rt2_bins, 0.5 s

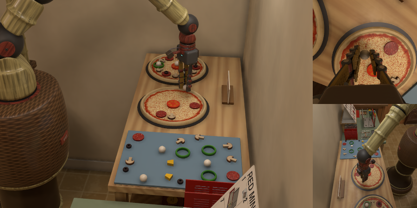R 591 406 71, 1 -1 -100, 64 -77 1, 24. Base. Camera 828 -1168 1042, -19 81 -56, 97 22 0

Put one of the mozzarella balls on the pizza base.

0 125 132 121 128 128 128 209 128 128 128
